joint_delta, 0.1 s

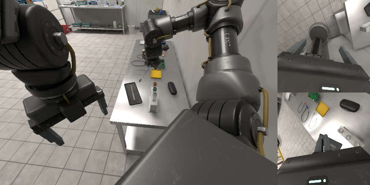R joints 136 57 -142 119 -79 -24 -124, 502 -550 1150, 40 -50 -77, -91 -10 -41, 4. L joints 140 -5 -93 112 -59 42 -142, 312 -54 1266, 0 0 -100, 0 -100 0, 110. Torso joints 828. Camera 109 -57 1526, 51 -49 -71, -70 -72 0

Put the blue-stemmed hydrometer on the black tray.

R471491499491533494605499
